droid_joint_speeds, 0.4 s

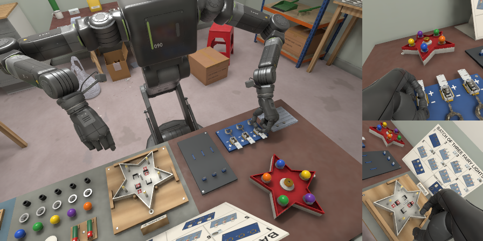R joints 78 88 -78 126 75 -54 23, 397 -328 952, 0 0 -100, 94 34 0, 17, tips 15 24 124, 15 69 125, 7 43 74, -10 40 66, -21 39 60. L joints 43 64 -65 113 36 -41 77, 465 225 803, 5 -42 -91, -99 -13 0, 0, tips 17 -38 106, 19 -54 108, 6 -43 69, -10 -40 61, -22 -40 55. Torso joints 281. Base. Camera 817 -205 1420, -65 20 -74, 37 93 -8

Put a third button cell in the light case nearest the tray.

[0.00, 0.00, 0.00, 0.00, 0.00, 0.00, 0.00, 0.83, 0.000, 0.000, 0.000, 0.000, 0.000, 0.000, 0.000, 0.000, 0.000, 0.000, 0.000, 0.000, 0.000, 0.000, 0.000, 0.00, 0.00, 0.00, 0.00, 0.00, 0.00, 0.00, 1.00, 0.000, 0.000, 0.000, 0.000, 0.000, 0.000, 0.000, 0.000, 0.000, 0.000, 0.000, 0.000, 0.000, 0.000, 0.000, 0.000, 0.000, 0.000, 0.000]
